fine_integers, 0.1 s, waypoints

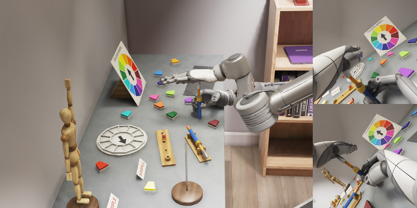R 638 17 67, 32 95 5, 95 -32 7, 8, tips 16 37 134, 24 62 136, 7 61 135, -11 60 131. L 688 7 104, 44 7 -89, -89 -10 -45, 38, tips 30 -104 101, 29 -152 109, 4 -166 110, -19 -156 105. Base. Camera 400 1544 1025, 22 -82 -52, -97 -23 -5
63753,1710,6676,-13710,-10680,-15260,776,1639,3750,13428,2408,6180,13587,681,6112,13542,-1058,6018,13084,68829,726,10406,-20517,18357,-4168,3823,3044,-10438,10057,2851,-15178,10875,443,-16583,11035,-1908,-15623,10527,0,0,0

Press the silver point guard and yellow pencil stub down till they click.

63713,1704,6657,-13744,-10705,-15245,0,1429,6303,12443,2241,4551,12971,649,5562,13309,-1092,5829,13017,68913,873,17351,-20396,18143,-4559,3828,3059,-10442,10042,2925,-15488,10464,430,-16513,11116,-1904,-15586,10554,-36,28,1
